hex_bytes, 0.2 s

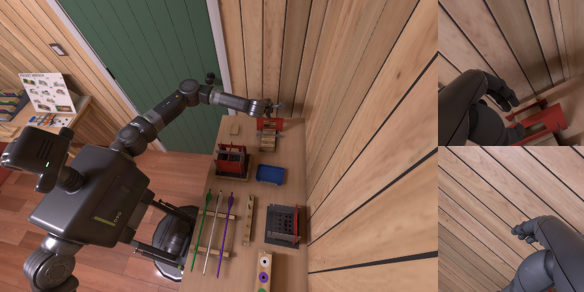R -217 529 -70, 49 -11 87, 84 -19 -50, 96, tips 15 -12 123, 21 106 124, 4 106 125, -13 107 122, -28 104 102. L 120 828 716, 22 97 6, -18 10 -98, 26, tips 15 -26 124, 23 -67 125, 6 -67 125, -10 -40 66, -21 -39 60. Base. Camera 981, -15 82 55, 98 17 0

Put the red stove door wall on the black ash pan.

8008008008008008000008008008008008008008008008008008008008008008007EB8118727F78117FCCFC8007CE80080083480080083F800800800800800800800800800800
